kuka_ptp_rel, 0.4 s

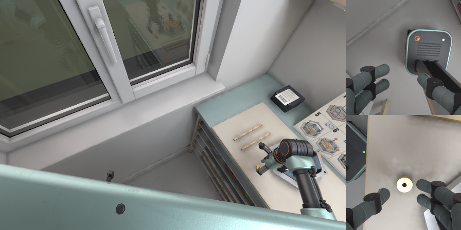R joints -10 25 97 25 -86 44, 365 -369 57, 0 0 -100, 75 -66 0, 36, tips 0 -27 145, 12 26 147, -12 26 147. L joints -55 1 136 1 -81 91, 131 240 107, 0 0 -100, 0 -100 0, 38, tips 0 28 146, 12 -27 147, -12 -27 147. Torso joints 930. Base. Camera 118 9 826, 51 8 -86, 15 -99 0

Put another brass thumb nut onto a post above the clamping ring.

R: PTP_REL {A1 0.75, A2 -1.66, A3 -4.26, A4 -1.42, A5 3.08, A6 3.04}
R: GRIP(36.7)
